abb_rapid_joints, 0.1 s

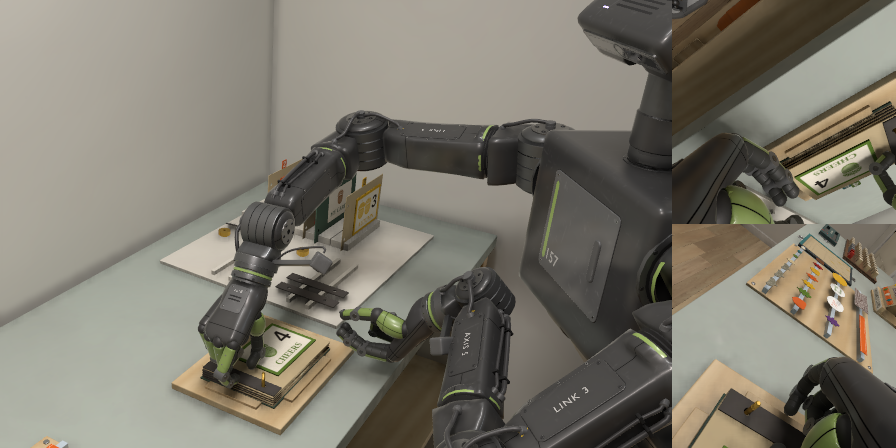R joints 83 41 -97 93 86 -43 2, 520 -96 885, -6 2 -100, 62 79 -2, 16, tips 17 25 108, 18 67 108, 6 45 62, -10 43 56, -22 42 51. L joints 53 7 -93 124 4 -86 -103, 358 -142 939, 83 -56 0, 6 9 99, 14, tips 15 -33 124, 23 -61 125, 7 -62 126, -10 -40 66, -22 -39 60. Torso joints 418. Base. Camera 567 738 1528, -18 -89 -42, -98 17 7
T_ROB_R: MoveAbsJ [82.5,40.5,-96.6,93.4,85.8,-42.9,2.0], vmax, fine, tool0;
T_ROB_R: g_MoveTo 15.6;
T_ROB_R: Set_thumb [17.1,25.1,107.8];
T_ROB_R: Set_index [17.5,66.6,108.0];
T_ROB_R: Set_middle [6.3,44.7,62.4];
T_ROB_R: Set_ring [-10.4,42.7,56.0];
T_ROB_R: Set_little [-22.1,41.7,50.7];
T_ROB_L: MoveAbsJ [53.2,6.6,-92.6,123.8,4.5,-86.4,-102.5], vmax, fine, tool0;
T_ROB_L: g_MoveTo 13.7;
T_ROB_L: Set_thumb [14.9,-32.8,124.1];
T_ROB_L: Set_index [23.4,-61.0,125.3];
T_ROB_L: Set_middle [6.8,-61.9,125.7];
T_ROB_L: Set_ring [-9.5,-40.2,66.0];
T_ROB_L: Set_little [-21.6,-38.8,59.8];
Set_torso [417.7];
Set_base [0.0,0.0,0.0];

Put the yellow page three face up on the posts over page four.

T_ROB_R: MoveAbsJ [84.8,40.9,-96.7,94.2,87.4,-44.2,2.2], vmax, fine, tool0;
T_ROB_R: g_MoveTo 19.3;
T_ROB_R: Set_thumb [16.6,23.1,107.6];
T_ROB_R: Set_index [17.0,69.4,108.0];
T_ROB_R: Set_middle [6.3,44.1,68.8];
T_ROB_R: Set_ring [-10.4,41.1,61.7];
T_ROB_R: Set_little [-21.5,40.0,55.5];
T_ROB_L: MoveAbsJ [53.2,6.7,-92.7,123.8,4.4,-86.3,-102.5], vmax, fine, tool0;
T_ROB_L: g_MoveTo 13.6;
T_ROB_L: Set_thumb [14.8,-32.6,124.1];
T_ROB_L: Set_index [23.4,-60.9,125.3];
T_ROB_L: Set_middle [6.8,-62.0,125.7];
T_ROB_L: Set_ring [-9.5,-40.2,66.2];
T_ROB_L: Set_little [-21.5,-38.8,59.8];
